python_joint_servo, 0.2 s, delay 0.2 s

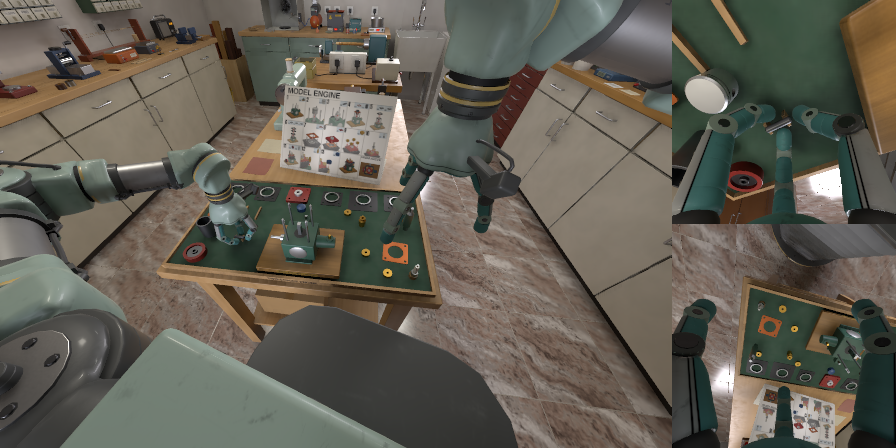R joints 111 14 -76 104 -111 128 140, 383 -2 292, 0 0 -100, 0 100 0, 142, tips 0 -82 147, 71 41 147, -71 41 147. L joints 87 79 -98 113 -124 95 -70, 386 445 26, 1 0 -100, 26 -97 0, 23, tips 0 19 147, 17 -10 147, -17 -10 147. Torso joints 280. Base. Head 22 47. Camera 99 32 534, 63 25 -74, 37 -93 0
right.servo_j([1.933, 0.240, -1.333, 1.812, -1.939, 2.232, 2.437])
right.gripper.move(0.142)
right.move_thumb(0.000, -0.082, 0.147)
right.move_index(0.071, 0.041, 0.147)
right.move_middle(-0.071, 0.041, 0.147)
left.servo_j([1.522, 1.383, -1.716, 1.964, -2.165, 1.666, -1.222])
left.gripper.move(0.023)
left.move_thumb(0.000, 0.019, 0.147)
left.move_index(0.017, -0.010, 0.147)
left.move_middle(-0.017, -0.010, 0.147)
torso.move(0.280)
base.move(0.000, 0.000, 0.000)
head.move(0.378, 0.824)

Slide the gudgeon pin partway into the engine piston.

left.gripper.move(0.010)
left.move_thumb(0.000, 0.013, 0.147)
left.move_index(0.012, -0.007, 0.147)
left.move_middle(-0.010, -0.006, 0.147)
